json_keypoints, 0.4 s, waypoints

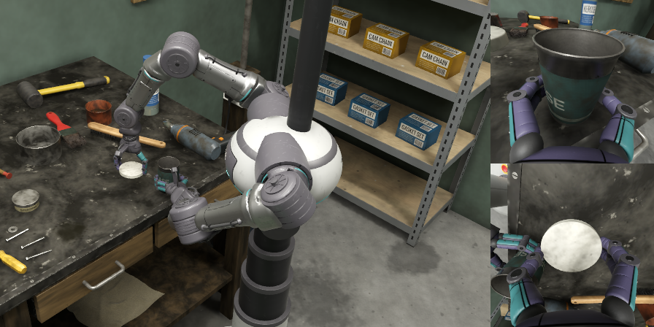R 361 -236 79, 0 0 -100, 95 -31 0, 60, tips 0 -38 96, 8 34 97, -8 34 97. L 263 -256 35, 32 -92 -21, -95 -33 0, 50, tips 0 31 95, 8 -30 97, -8 -30 97. Camera 210 1005 990, -10 -81 -58, -99 6 8
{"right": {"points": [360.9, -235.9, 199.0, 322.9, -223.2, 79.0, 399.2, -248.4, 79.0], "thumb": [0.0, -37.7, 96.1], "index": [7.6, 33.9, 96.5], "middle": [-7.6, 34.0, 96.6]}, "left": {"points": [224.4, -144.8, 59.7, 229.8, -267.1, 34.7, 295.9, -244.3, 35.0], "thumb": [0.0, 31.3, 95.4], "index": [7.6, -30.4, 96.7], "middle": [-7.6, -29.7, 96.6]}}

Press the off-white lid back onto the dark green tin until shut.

{"right": {"points": [318.3, -245.7, 227.7, 285.5, -244.8, 107.6, 351.4, -246.0, 107.7], "thumb": [0.0, -14.0, 93.7], "index": [7.6, 15.9, 94.7], "middle": [-7.6, 14.8, 94.7]}, "left": {"points": [224.4, -144.8, 59.6, 236.6, -264.8, 34.7, 289.1, -246.7, 34.9], "thumb": [0.0, -6.6, 80.7], "index": [7.6, 2.6, 85.7], "middle": [-7.6, 3.3, 84.7]}}
